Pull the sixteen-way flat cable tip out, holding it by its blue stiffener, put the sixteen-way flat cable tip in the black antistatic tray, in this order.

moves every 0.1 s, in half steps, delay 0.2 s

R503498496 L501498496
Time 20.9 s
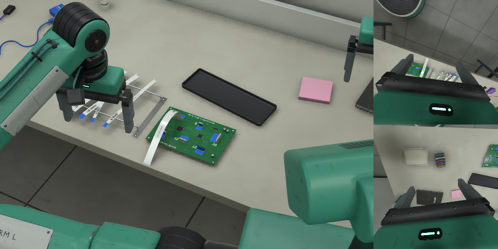C547 R586704464500600500404500529110e657663406 L452711451499600500404499528110e393697393

hold
L500500498
R500498498 L500502502
L499504504500498498500
L497506506
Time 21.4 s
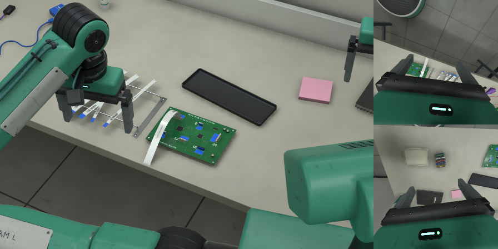C547 R586703464500600500404500529110e656663406 L452711451500600500404500528110e393697393

L495510507500498498500
Re498500502 L497514510501496496500e500516502
L499516510e500520502
L498518514503498496500e502518502
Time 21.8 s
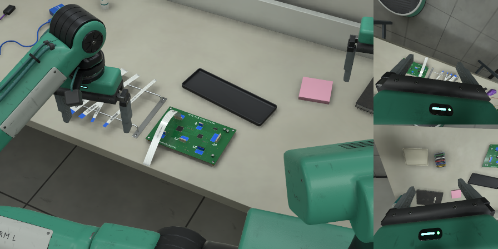C547 R586703464500600500404500529110e656663406 L451714453502600500403502526110e393700393

L498522516501498496500e503518505
L501524518501498494500e505524509
R503502496 L505528519e504528511
L507528523503500496500e506520511
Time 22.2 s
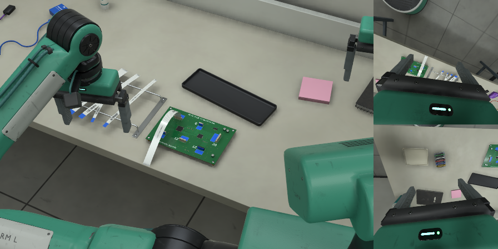C547 R586704464500600500404500529110e656663406 L451719457505600500403505524110e394705394

L510526526503502496500e508518513
L515528524501502496500e511524520
L518528527503504496500e513520524
L522528528502504498500e513520524
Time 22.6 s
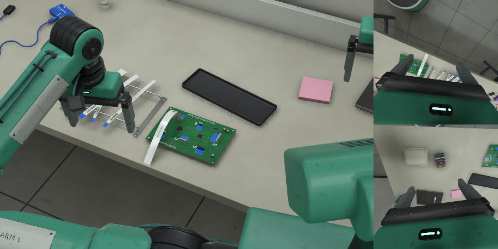C547 R586704464500600500404500529110e657663406 L453726464509600501404508526110e396710397

L524524528502504498500e516518529
L528520528504506499500e518516531
L530520529504508501500e517514533
L530518529504506503500e519510535
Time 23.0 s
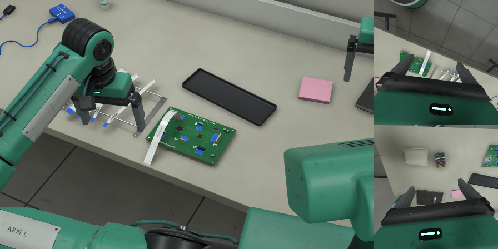C547 R586704464500600500404500529110e657663406 L459732471510600502405508530110e399714403

L530514527504506503500e519508533
L529510524504508503500e518502531
L527508522504508503500e520504531
L525506522506506503500e518500529
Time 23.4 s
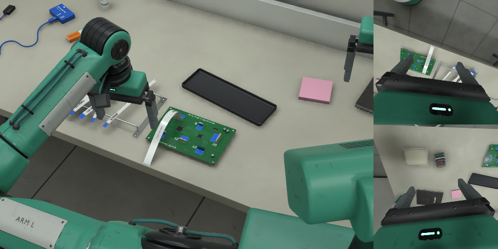C547 R586704464500600500404500529110e656663406 L464735477508600504406506535110e402715410

L525504520506506503500e515498524
L522502515503506505500e513498522
L516502513503504505500e513498520
L515500510504504503500e513500518
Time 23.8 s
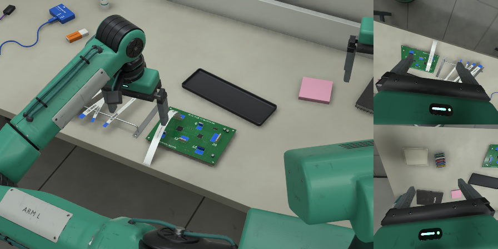C547 R586704464500600500404500529110e656663406 L469737482505600506408502539110e406714415

L511498508e512498516
L508498503502502502500e505496509
Le505500507
hold
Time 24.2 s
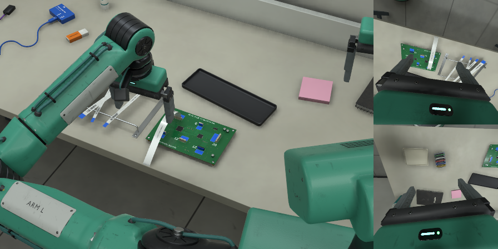C547 R586704464500600500404500529110e656663406 L471737484504600507409500541110e407713418

L500498498
hold
hold
hold
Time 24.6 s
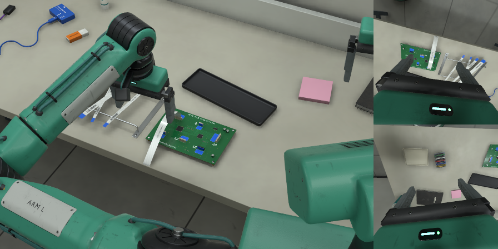C547 R586704464500600500404500529110e656663406 L471737484503600508409500541110e407713418

hold
L503494494
hold
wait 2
L510504514496500501491
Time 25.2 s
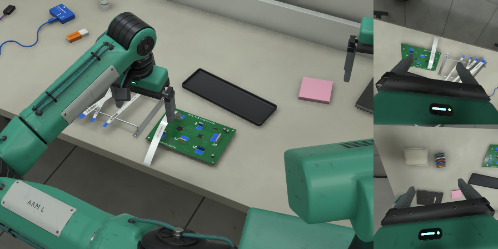C547 R586704464500600500404500529110e657663406 L471737484503600508409500541110e407713418

L522512532489502504476e541516549
L533520547485502508500e557502567
L540524556482502512482e568492575
L543528565478504511500e579482580
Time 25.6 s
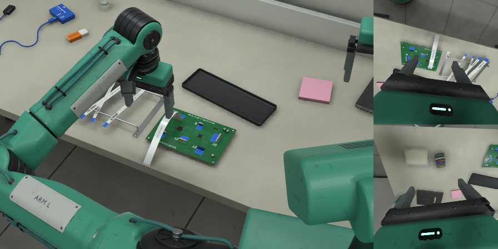C547 R586704464500600500404500529110e656663406 L475739491501600500409501542086e414714426

L542532569476504513479e589472582
L543536567476504515500e597464579
L541540563474504514485e606460574
L533542551476504515500e604468562
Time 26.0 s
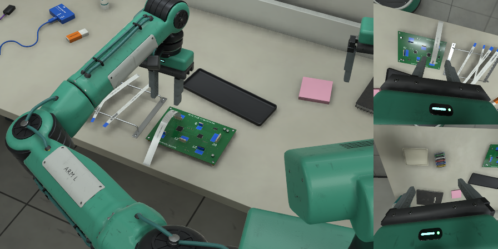C547 R586704464500600500404500529110e656663406 L486748507490597479411501545036e432709443

L521540537480504513500e596476551
L512534518484504510500e568480530
L503528505489502508500e550492519
L500516498e525498508
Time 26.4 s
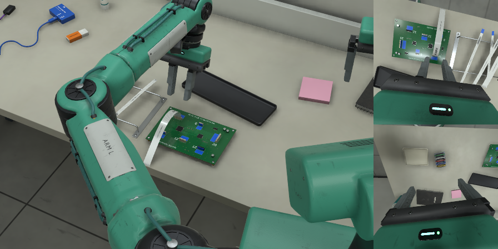C547 R586704464500600500404500529110e656663406 L490757515481591464412500547032e450703454

hold
hold
hold
L499516492500500500497
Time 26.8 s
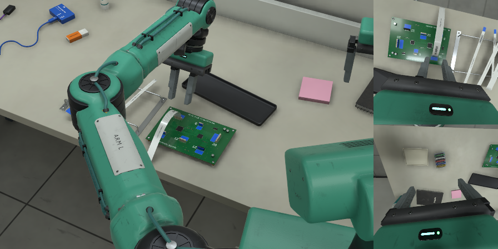C547 R586704464500600500404500529110e656663406 L490758515480591463412500547032e453702455

L498534486500500500494
L498538486
L499532490
L501522494
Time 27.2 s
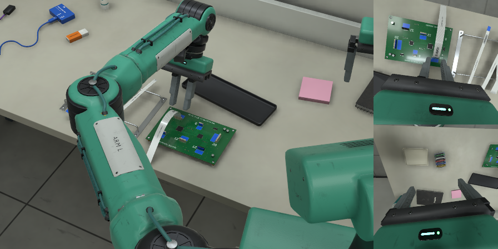C547 R586704464500600500404500529110e656663406 L489764513480591463412500547026e451705454

L503514496
hold
hold
hold
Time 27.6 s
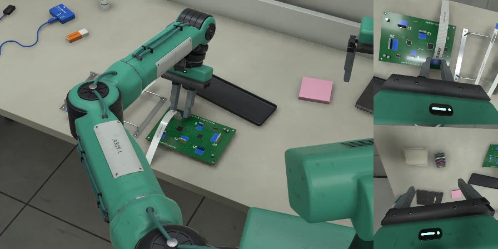C547 R586704464500600500404500529110e656663406 L489768513480591463412500547026e451707454

L501496496500500500485
hold
L500498498
hold
L500496498
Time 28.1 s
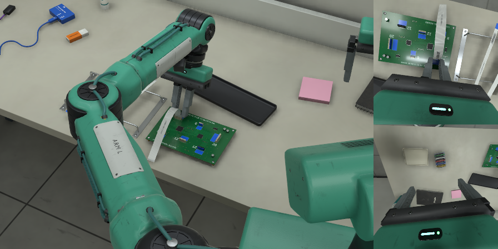C547 R586704464500600500404500529110e656663406 L489768513480591463412500547016e451707454

L500492498
L500488498
L503482496
L503478496
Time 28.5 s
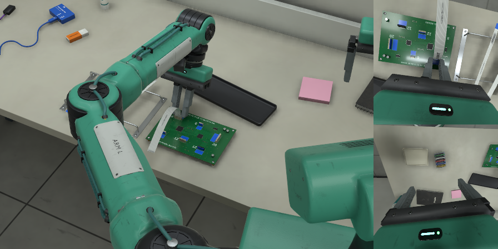C547 R586704464500600500404500529110e656663406 L489768513480591463412500547016e451707454

L503474496
L502478498
L500478498
L500482498
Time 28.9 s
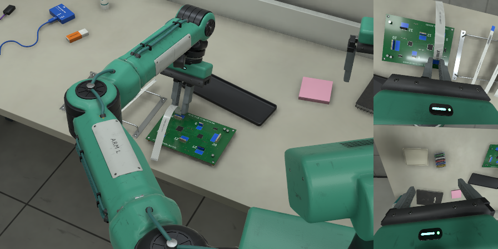C547 R586703464500600500404500529110e657663406 L489763513480591463412500547016e451705454

hold
L503494496
hold
hold
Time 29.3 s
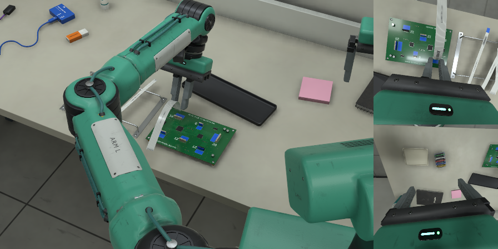C547 R586704464500600500404500529110e656663406 L489761513480591463412500547016e451704454

L502494498500508500508
L505490497500516500500e511490506
L510486498500524500500e512478504
L514486498502530500500e517474509
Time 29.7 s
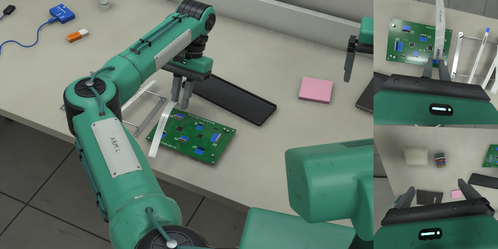C547 R586704464500600500404500529110e656663406 L489761513479591463414500551016e451703454

L521484497502534500500e519480509
L527484498500538498500e519486507
L535488499500538498500
L540486500502538498500
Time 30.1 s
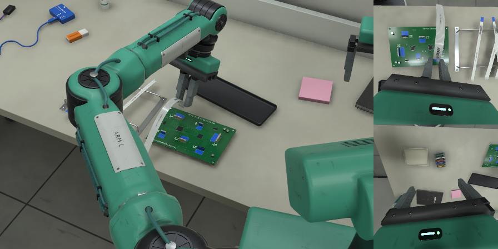C547 R586704464500600500404500529110e656663406 L493758513471591470428500569017e453698455

L545486499502538498500
L547488499503536496500
L551492499503536496500
L553492500503538496500
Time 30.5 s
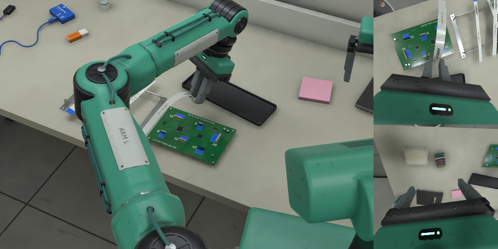C547 R586704464500600500404500529110e656663406 L502756513465592480451500587017e457697456

L555492500503538494500
L557494500501536494500e531490507
L555496500501536494500e529492506
L555494500501538494500
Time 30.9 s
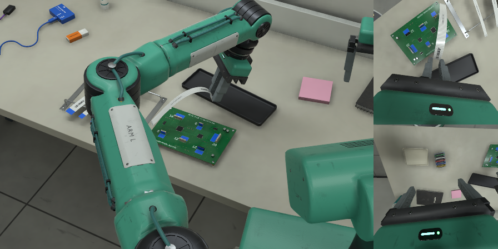C547 R586704464500600500404500529110e656663406 L513755514465593492477500597017e462695458

L553496500501538492500
L551498499501536492500
L546498501499536492500
L542498500499536492500
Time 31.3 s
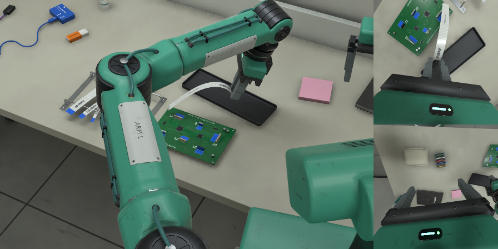C547 R586704464500600500404500529110e656663406 L525754514469595502505500600017e467695459

L538500500499536492500
L535502499497536492500
L531502498495538491500
L525500498496536489500
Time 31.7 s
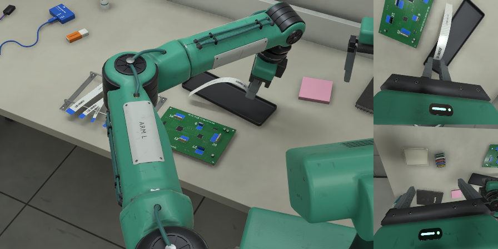C547 R586704464500600500404500529110e656663406 L534755515477597508535500594017e469696459

L517500496497532492500
L508502497497528493500
L504502499497522493500
L502500498497514495500
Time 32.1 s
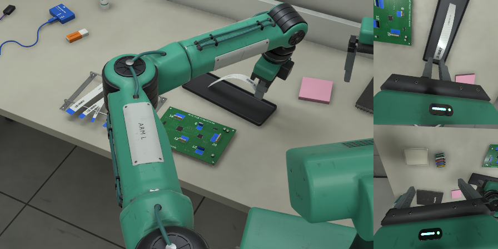C547 R586704464500600500404500529110e656663406 L538755515485598510557500582017e468697459

L500498498498508498500
L500498498
hold
hold
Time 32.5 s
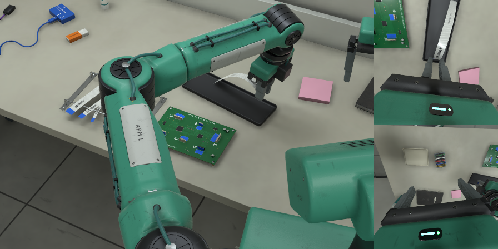C547 R586704464500600500404500529110e656663406 L538756515488599510563500578017e466698459

hold
hold
L501502496495498493500
L501508494488498484500
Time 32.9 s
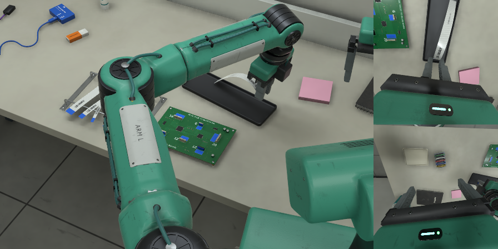C547 R586704464500600500404500529110e656663406 L538756515488599510563500578017e466698459

L501516494483496479500
L501518496479496475500
L501518496480498473500
L499518496480498473500
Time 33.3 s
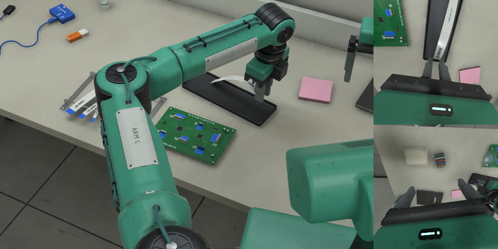C547 R586704464500600500404500529110e656663406 L539759515503600498561500579017e464702458

L499518496480498473500
L498518498480498473500
L498518498479498475500
L498518498481500475500
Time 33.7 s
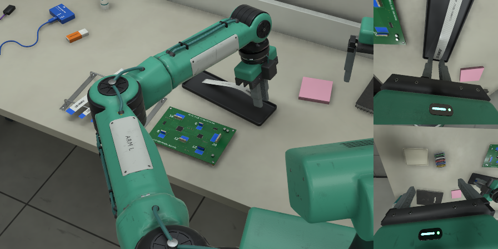C547 R586704464500600500404500529110e656663406 L538763514521597484560500580017e460710456

L500516498483500477500
L500512498485500480500
L500508498488500484500
L500506498493500491500
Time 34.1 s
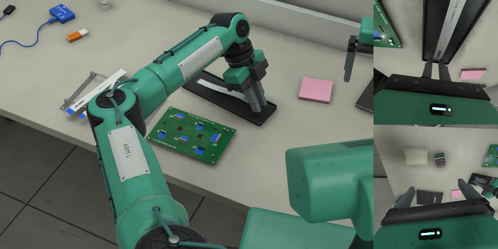C547 R586704464500600500404500529110e656663406 L538767515538588471560500580017e461716455

L501502496497500495500
hold
hold
L502498498
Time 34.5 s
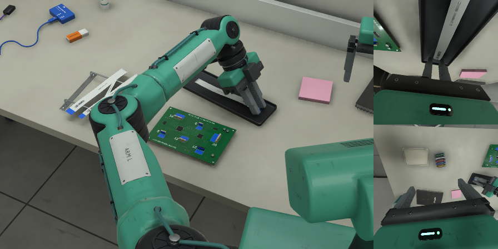C547 R586704464500600500404500529110e656663406 L538768515544584467560500580017e461718455

hold
L500498498500500500511
hold
hold
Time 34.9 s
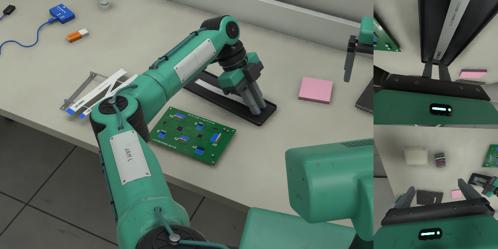C547 R586704464500600500404500529110e656663406 L538769515544584467560500580028e461718455

hold
L503494496
L503484496
L501468496500500500518e503482505
